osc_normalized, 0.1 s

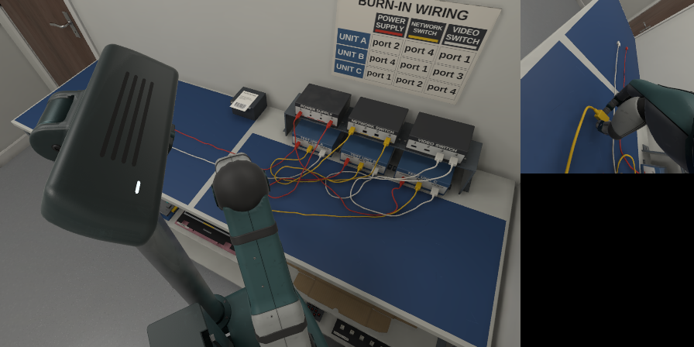R 147 583 898, 31 9 -95, -26 97 0, 5, tips 15 33 123, 16 61 124, 7 44 66. Base. Camera 30 -103 1819, 18 59 -78, 91 -41 -10

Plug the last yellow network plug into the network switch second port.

[0.000, 0.000, 0.000, 0.000, 0.000, 0.000, 1.00, -0.001, 0.008, 0.001, 0.000, 0.000, 0.000, 0.000, 0.000, 0.000, 0.000, 0.000, 0.000]
